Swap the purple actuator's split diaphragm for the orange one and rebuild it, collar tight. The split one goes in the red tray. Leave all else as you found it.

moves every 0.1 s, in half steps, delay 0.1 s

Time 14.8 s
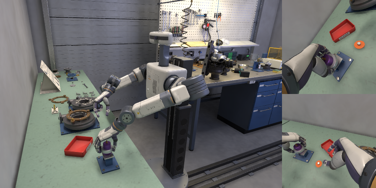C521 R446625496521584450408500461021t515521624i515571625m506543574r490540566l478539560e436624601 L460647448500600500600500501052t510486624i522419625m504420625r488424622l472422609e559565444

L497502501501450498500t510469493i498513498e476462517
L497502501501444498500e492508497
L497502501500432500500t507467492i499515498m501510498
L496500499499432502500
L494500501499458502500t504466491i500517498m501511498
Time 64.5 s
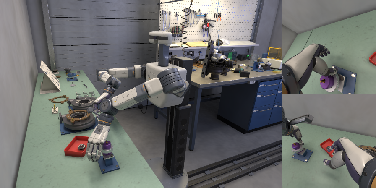C521 R445627497521584450408500461017t515524624i515569625m506544574r490540566l479539560e427595608 L449646438500600500540500592062t524489625i521411626m504412625r488411622l472409609e533560451

L527502531500512500500t493511499
L536502518500512500500t491508499
L540502506500510500500t489503499
L537502492500510500500t488498500
L530500477500512500500t487494500
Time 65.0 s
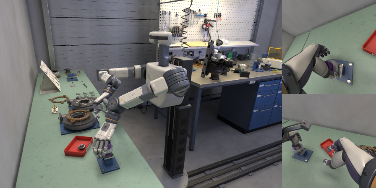C521 R446627497521584450408500461017t515524624i515570625m506544574r490540566l479539560e427595608 L458647444501600500549500587079t520505623i521411626m504412625r488411622l472409609e541559449

L519500465499512502500t489492500
L507500459501512503500t493489500
L491500460502510501500t499489500
L478500465500510500500t503490501
L465500476500510500500t506492501
